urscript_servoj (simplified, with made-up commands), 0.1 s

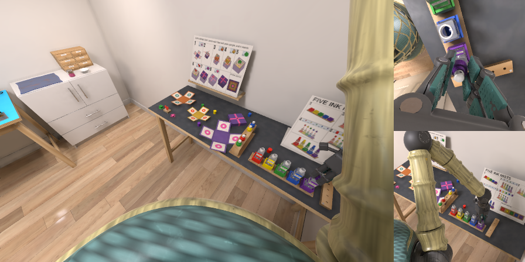R joints 143 -14 -41 137 62 -38 66, 457 -427 112, 0 0 -100, 48 -88 0, 23. Torso joints 594. Camera 128 17 623, 67 14 -73, 21 -98 0
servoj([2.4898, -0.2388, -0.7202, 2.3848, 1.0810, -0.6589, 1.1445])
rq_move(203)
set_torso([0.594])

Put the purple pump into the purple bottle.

servoj([2.4930, -0.2254, -0.7123, 2.3907, 1.0977, -0.6419, 1.1258])
rq_move(178)
